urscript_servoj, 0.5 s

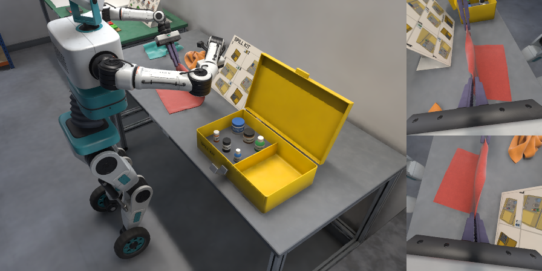R joints 82 38 -83 86 97 -79 -45, 521 -130 119, -1 31 -95, 100 1 -1, 3. L joints 78 48 -84 85 115 -65 -62, 519 133 119, 0 -62 -79, -100 0 0, 7. Torso joints 365. Base. Camera -256 -1285 994, 42 63 -65, 83 -56 -1
servoj([1.4370, 0.6632, -1.4479, 1.4943, 1.6852, -1.3781, -0.7769]) # right
rq_move(249) # right
servoj([1.3620, 0.8326, -1.4717, 1.4841, 2.0111, -1.1310, -1.0752]) # left
rq_move(241) # left
set_torso([0.365])
set_base([0.000, 0.000, 0.0000])

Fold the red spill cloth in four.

servoj([1.4322, 0.6566, -1.4497, 1.4819, 1.6781, -1.3711, -0.7817]) # right
rq_move(254) # right
servoj([1.3575, 0.8267, -1.4714, 1.4726, 2.0064, -1.1270, -1.0811]) # left
rq_move(243) # left
set_base([0.000, 0.000, 0.0004])
